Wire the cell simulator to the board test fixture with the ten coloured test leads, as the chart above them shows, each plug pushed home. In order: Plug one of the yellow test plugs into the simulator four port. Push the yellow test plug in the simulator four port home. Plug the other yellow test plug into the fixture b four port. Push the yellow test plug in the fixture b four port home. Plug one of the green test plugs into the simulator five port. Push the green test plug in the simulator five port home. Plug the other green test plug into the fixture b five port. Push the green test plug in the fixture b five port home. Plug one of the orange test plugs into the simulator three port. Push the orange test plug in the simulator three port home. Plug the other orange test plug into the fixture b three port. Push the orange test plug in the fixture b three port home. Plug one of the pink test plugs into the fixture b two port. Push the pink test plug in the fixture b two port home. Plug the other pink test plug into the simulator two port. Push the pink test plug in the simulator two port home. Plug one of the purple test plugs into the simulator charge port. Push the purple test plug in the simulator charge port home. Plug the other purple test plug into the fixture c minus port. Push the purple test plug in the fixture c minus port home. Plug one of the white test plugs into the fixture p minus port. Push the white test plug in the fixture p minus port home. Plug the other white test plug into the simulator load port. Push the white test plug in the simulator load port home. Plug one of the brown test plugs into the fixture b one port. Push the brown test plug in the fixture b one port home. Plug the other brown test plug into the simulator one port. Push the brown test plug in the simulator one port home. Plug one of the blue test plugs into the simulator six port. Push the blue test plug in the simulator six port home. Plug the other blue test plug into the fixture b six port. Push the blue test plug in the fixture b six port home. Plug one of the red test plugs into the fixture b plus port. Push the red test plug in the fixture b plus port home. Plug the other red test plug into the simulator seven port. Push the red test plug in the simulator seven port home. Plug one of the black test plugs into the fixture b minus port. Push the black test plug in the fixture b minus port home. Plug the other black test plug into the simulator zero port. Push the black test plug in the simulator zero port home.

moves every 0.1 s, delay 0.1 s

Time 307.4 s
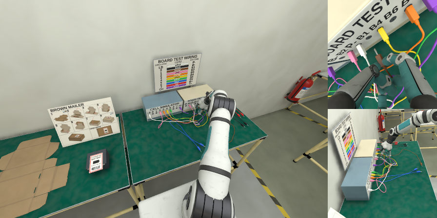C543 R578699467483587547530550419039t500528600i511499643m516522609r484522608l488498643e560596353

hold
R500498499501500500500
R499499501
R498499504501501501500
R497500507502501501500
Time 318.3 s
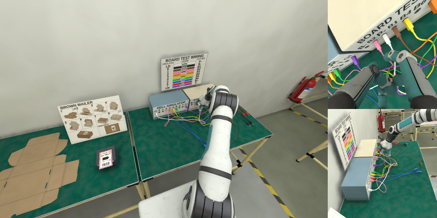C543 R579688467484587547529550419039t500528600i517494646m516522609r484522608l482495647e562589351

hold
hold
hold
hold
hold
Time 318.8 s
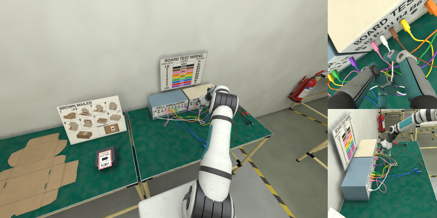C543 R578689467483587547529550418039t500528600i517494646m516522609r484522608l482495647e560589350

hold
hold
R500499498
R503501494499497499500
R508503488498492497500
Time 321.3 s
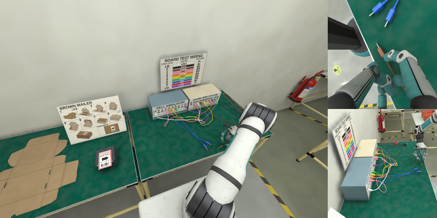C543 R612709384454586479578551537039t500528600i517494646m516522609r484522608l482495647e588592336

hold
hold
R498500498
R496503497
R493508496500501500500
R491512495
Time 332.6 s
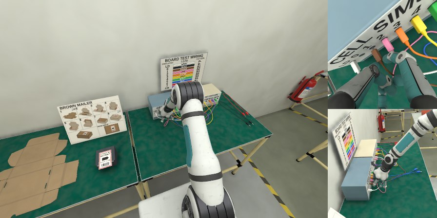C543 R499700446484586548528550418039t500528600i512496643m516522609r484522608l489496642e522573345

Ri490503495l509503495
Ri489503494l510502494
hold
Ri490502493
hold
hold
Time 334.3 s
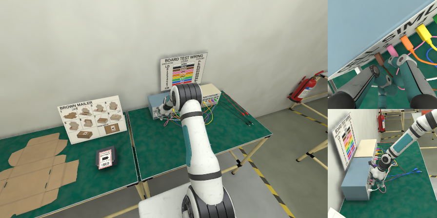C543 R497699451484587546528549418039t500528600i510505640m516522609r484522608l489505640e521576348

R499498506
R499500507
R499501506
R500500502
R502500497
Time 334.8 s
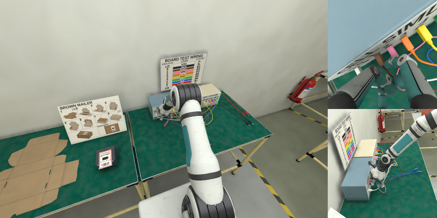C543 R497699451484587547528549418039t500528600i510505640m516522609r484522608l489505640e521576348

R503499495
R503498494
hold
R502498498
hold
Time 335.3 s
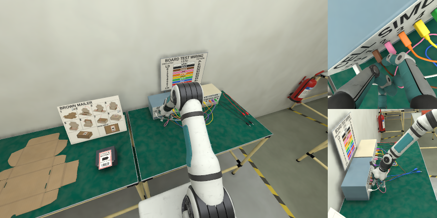C543 R498700448484587547528550418039t500528600i510498642m516522609r484522608l490498642e522574346

R501498499l509500494
Ri506498500l494498500
hold
Ri506498500l494498500
Ri506498500l494498500
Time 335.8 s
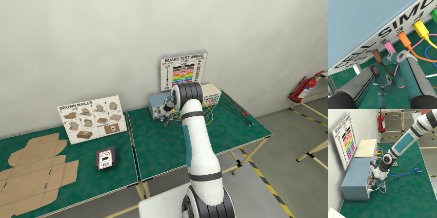C543 R499699448484587547528550418039t500528600i514496641m516522609r484522608l485497642e521574346

Ri505498503l495498502
Ri501499503l499498503
Ri497500501l502500502
Ri495501500l502500502
Ri496500501
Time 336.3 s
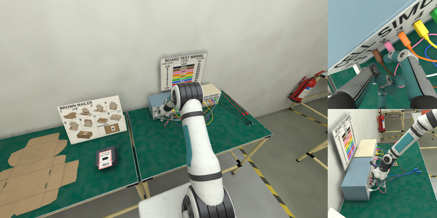C543 R499699448484587547528550418039t500528600i515495643m516522609r484522608l483495645e521574346

Ri501500502
Ri504499503l500500501
hold
Ri505499503
R501499499i508498504
R502496496i509498504
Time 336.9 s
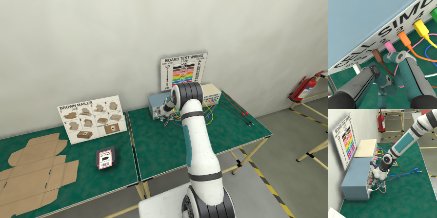C543 R498699448484587547528550418039t500528600i516495646m516522609r484522608l482495646e522574346

R504491492i511497504
R506482486
R507475481i502500500
R507477483i495501498
R505485489i493502497
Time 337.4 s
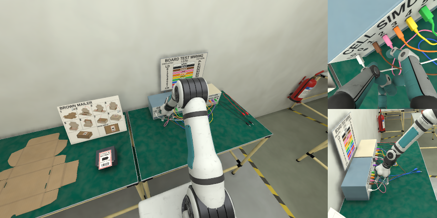C543 R501690441484586548528550418039t500528600i524493649m516522609r484522608l482495646e523565339

R502493495
Ri496501499
hold
hold
hold
B500497500
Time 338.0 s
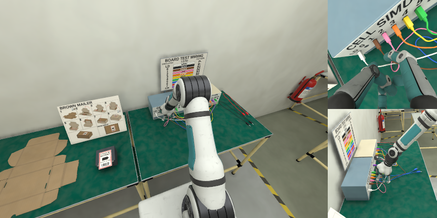C543 R501689440484587547528550418039t500528600i517494647m516522609r484522608l482495646e524563338

B500490500
B500483500
B500476500
B500470500
B500464500
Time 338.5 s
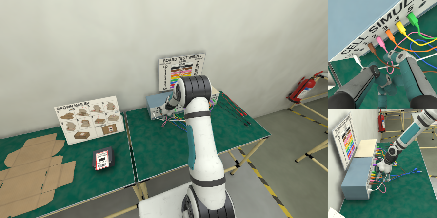C543 R502688440484587547528550418039t500528600i517494647m516522609r484522608l482495646e524563338

B500458499
B500452499
B500447500
B500443500
B500439499
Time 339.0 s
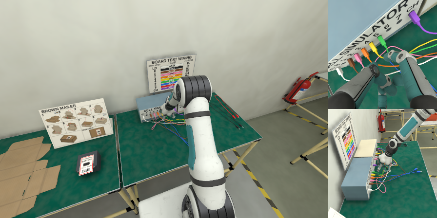C543 R502689440484587547528550418039t500528600i517494647m516522609r484522608l482495646e527563339

B500436499
B500433500
B500430500
B499428499
R502499499 B499428499
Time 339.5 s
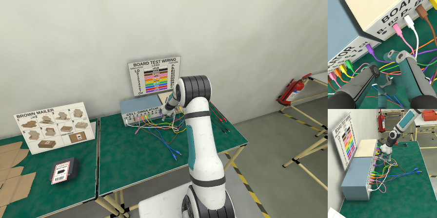C543 R501689440484587547528550418039t500528600i517494647m516522609r484522608l482495646e528563339

B500428499
B500429500
B500430500
B500431499
B500434499
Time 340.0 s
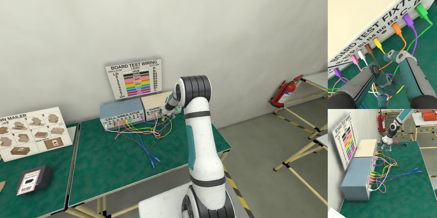C543 R501689440484587547528550418039t500528600i517494647m516522609r484522608l482495646e527563339

B500437500
B500441500
B500445499
B500450499
B500455500
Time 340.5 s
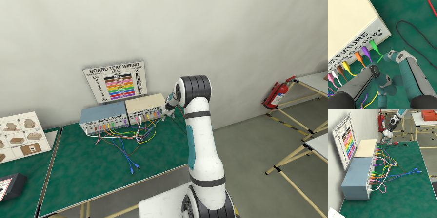C543 R501689440484587547528550418039t500528600i517494647m516522609r484522608l482495646e526563339

B500461500
B500467500
B500473500
B500480500
B500487500
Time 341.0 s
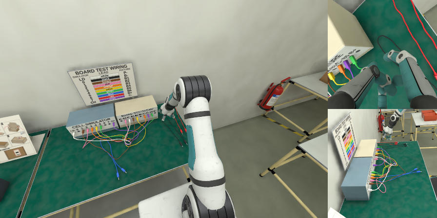C543 R501689440484587547528550418039t500528600i517494647m516522609r484522608l482495646e523563338

B500494500
hold
hold
hold
R500499499
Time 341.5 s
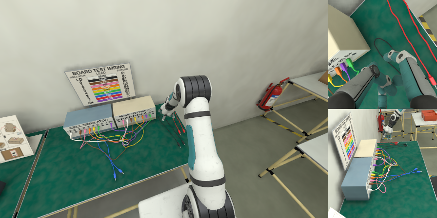C543 R501689440484587547528550418039t500528600i517494647m516522609r484522608l482495646e524563338

R496500497500497499500
R488502494499492498500
R471506487497482495500
R455509480495471492500
R443511472495462491500
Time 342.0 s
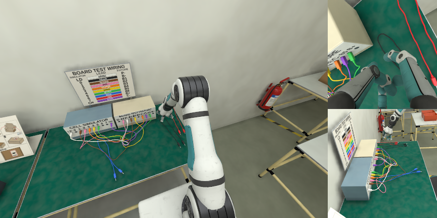C543 R492691436480589541547545424039t500528600i517494647m516522609r484522608l482495646e519565338

R438512465495457490500
R438512459495454491500
R440510456495453492500
R444509453495453494500
R448508450495453495500
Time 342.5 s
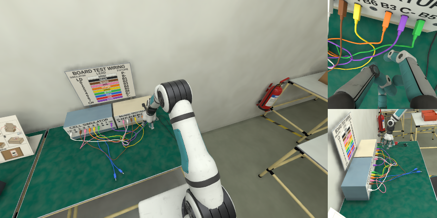C543 R459698414474596512595527484039t500528600i517494647m516522609r484522608l482495646e504569337

R452506448495452496500
R456505447494452497500
R461504446493453499500
R465503444493453500500
R468501443492453501500
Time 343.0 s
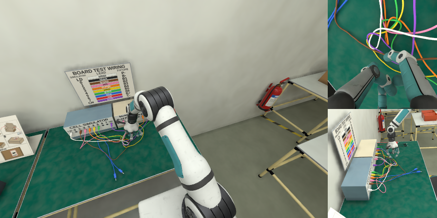C543 R435701384484597482574524563039t500528600i517494647m516522609r484522608l482495646e489575332

R472500443491453501500
R476499444490454502500
R480498444489455503500
R483496446489457503500
R487497450489461503500
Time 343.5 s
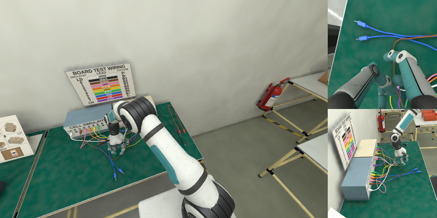C543 R422701356505593462507537593039t500528600i517494647m516522609r484522608l482495646e478579325

R493502460490470503500
R498508471492480502500
R501514482496489501500
R502517490
R503514495
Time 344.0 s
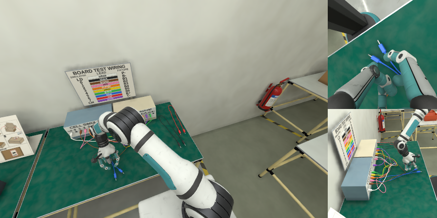C543 R419704337522587456462549578039t500528600i517494647m516522609r484522608l482495646e469584319

R502507497499500500500
hold
hold
R501499500
hold
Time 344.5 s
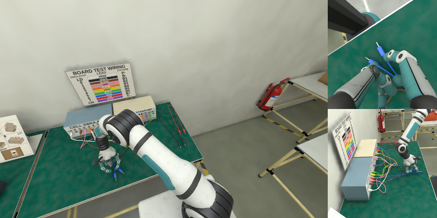C543 R419709335523586455462550577039t500528600i517494647m516522609r484522608l482495646e468587320

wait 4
R502499500
hold
hold
hold
R501500497
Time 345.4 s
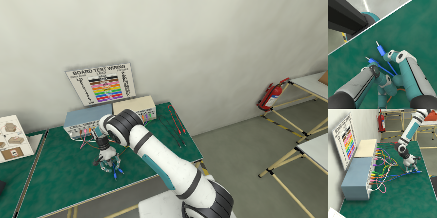C543 R420709336523586455462550577039t500528600i517494647m516522609r484522608l482495646e468587320

R502502494
R503507491501501500500
R504512489
R504515491500501501500
R502514495
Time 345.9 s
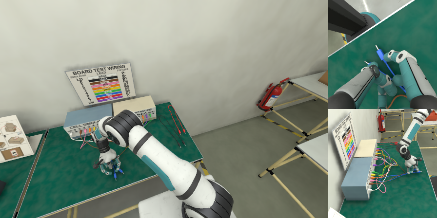C543 R420713332522587455462550578039t500528600i517494647m516522609r484522608l482495646e467588319

R501510498
R501505499500500500500
hold
hold
hold
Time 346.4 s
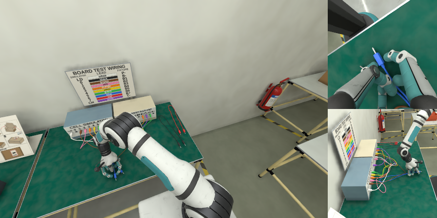C543 R420717331522587455463550578039t500528600i517494647m516522609r484522608l482495646e466590319

Ri489503495l510503496
Ri487504493l513504493
Ri487504493l513504493
Ri488504492l513503492
Ri488503492l513501492
Ri488502492
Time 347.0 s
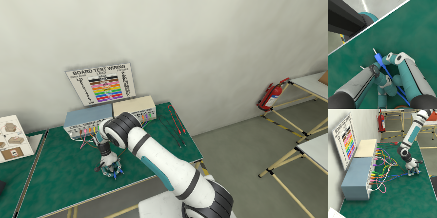C543 R420717331522587455463550578039t500528600i511498644m516522609r484522608l488498644e466590319

Ri488501493
hold
hold
R502496499
R502491499
R501477500501499501500
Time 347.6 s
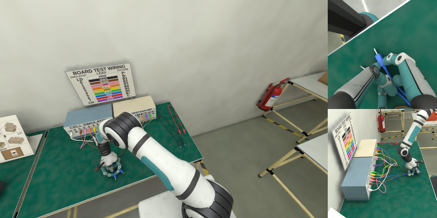C543 R421716331522587455462550578039t500528600i511499643m516522609r484522608l488498644e467589319

R500464501503497501500
R497456505506490503500
R493457510509481505500
R488468517510470508500
R485481522510460510500
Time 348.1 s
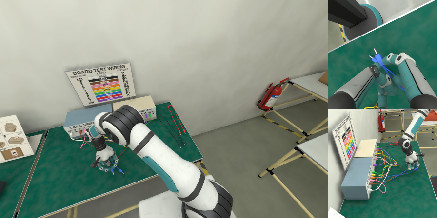C543 R418697335523592469443538573039t500528600i511499643m516522609r484522608l488498644e471575312

R484491526508455510500
R484496527506454510500
R484499528503453509500
R484498528502453506500
R485499528501453503500
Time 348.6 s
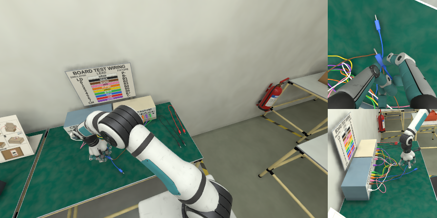C543 R409694349519598496403520514039t500528600i511499643m516522609r484522608l488498644e470574310

R485499528500453501500
R485499528501453499500
R486499528502453498500
R487499528505453497500
R487499528508453496500
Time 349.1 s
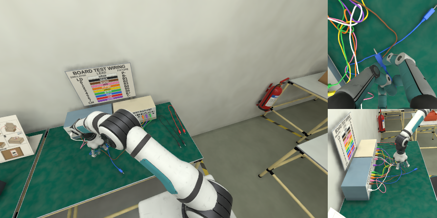C543 R400694365515598513428519433039t500528600i511499643m516522609r484522608l488498644e467581313

R487499528510453496500
R487500529512453497500
R488501531513456499500
R488502533513461501500
R488504533511471503500
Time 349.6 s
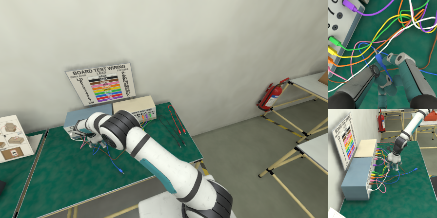C543 R391695384496592540512540409039t500528600i511499643m516522609r484522608l488498644e468583315

R490507531508482503500
R492506527505492503500
R494505521503498502500
R497503512
R499501505
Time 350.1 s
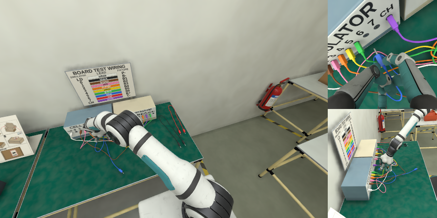C543 R385698399483587547531550419039t500528600i511499643m516522609r484522608l488498644e467590320

hold
R501498500
hold
hold
R500499500501500500500
R499499502
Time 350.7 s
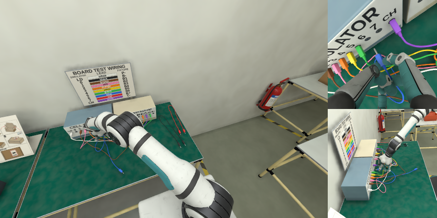C543 R385699400482586547530550419039t500528600i511499643m516522609r484522608l488498644e467591320

R498499505502500501500
R497500509
R496500512
R496498515
R497498514
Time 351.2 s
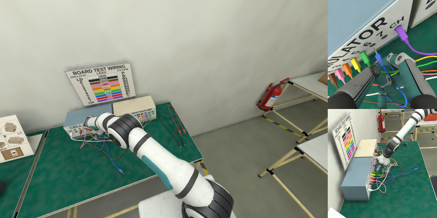C543 R382699406482586549530552420039t500528600i511499643m516522609r484522608l488498644e466597323

R497497511
R499497507
R500498506
R500501503
hold
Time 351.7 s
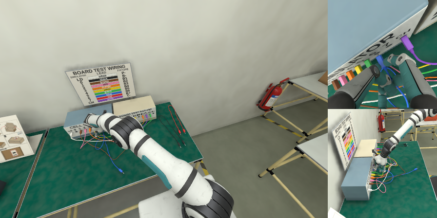C543 R381699410482586548530552420039t500528600i511502643m516522609r484522608l488501643e466601324

R501499500
R502498498
hold
hold
hold
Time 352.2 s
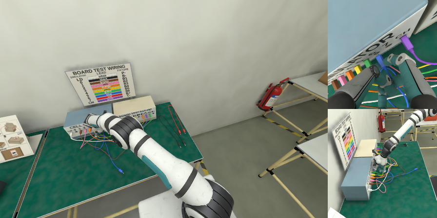C543 R381699409482585549530552420039t500528600i511501643m516522609r484522608l488500643e466600324

Ri506498500l494498500
hold
Ri506498500l494498500
Ri506498500l494498500
Ri506498500l494498500
Ri504499499l494499499
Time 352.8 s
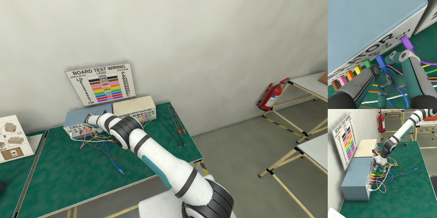C543 R381699409482585549530552420039t500528600i518498642m516522609r484522608l483498642e466600324

Rl494499499
R501499499l493500499
Rl492500501
Rl492500503
Rl496502503
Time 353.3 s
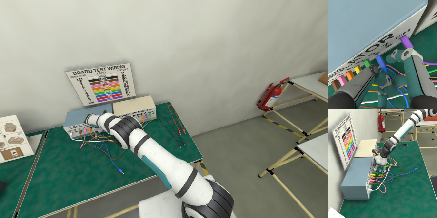C543 R381699409482585549530552420039t500528600i521498641m516522609r484522608l478497639e466600324

Rl500503502
Rl503503501
R501500495500501500500l505503501
R502501492499501500500
R503501491498501499500l500501502
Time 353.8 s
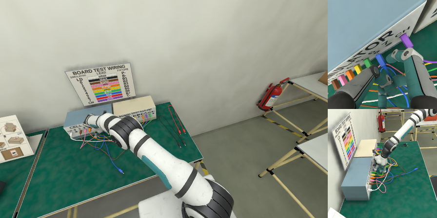C543 R381699408482586549529552420039t500528600i521498641m516522609r484522608l482499641e466599323

R503500493i499500501l497498503
Ri496499502l499496503
R502498498i495499501l500496503
Ri497498502l502495502
Ri500499502l502494502
